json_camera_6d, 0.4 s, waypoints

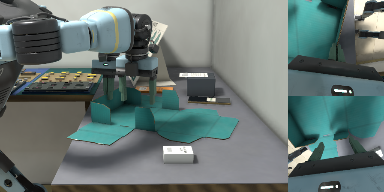R -18 6 1093, 3 95 32, 92 10 -38, 80. L -121 0 1268, -4 99 10, -92 -8 39, 2. Base. Camera 383, 0 -97 -26
{"right": {"position": [-0.018, 0.006, 1.093], "rotation": [0.398, -0.299, 0.867, 0.917, 0.104, -0.385], "gripper": 0.080}, "left": {"position": [-0.121, 0.000, 1.268], "rotation": [-0.395, 0.079, -0.915, -0.918, -0.080, 0.389], "gripper": 0.002}, "base": [0.000, 0.000, 0.000]}

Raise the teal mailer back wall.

{"right": {"position": [0.002, 0.055, 1.097], "rotation": [0.393, -0.302, 0.869, 0.919, 0.100, -0.381], "gripper": 0.080}, "left": {"position": [-0.122, 0.014, 1.271], "rotation": [-0.395, 0.079, -0.915, -0.917, -0.092, 0.388], "gripper": 0.000}, "base": [0.000, 0.000, 0.000]}
